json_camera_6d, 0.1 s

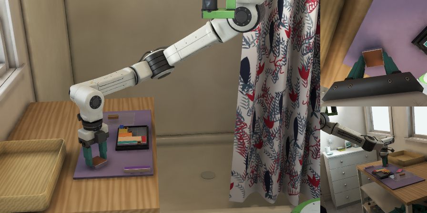R -223 182 1544, 4 92 39, 69 -30 65, 52. Base. Camera 792, -4 -92 -39
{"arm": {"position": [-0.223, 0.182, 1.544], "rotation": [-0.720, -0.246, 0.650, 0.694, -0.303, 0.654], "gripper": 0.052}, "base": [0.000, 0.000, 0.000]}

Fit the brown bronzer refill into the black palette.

{"arm": {"position": [-0.224, 0.171, 1.539], "rotation": [-0.719, -0.246, 0.650, 0.694, -0.302, 0.654], "gripper": 0.047}, "base": [0.000, 0.000, 0.000]}
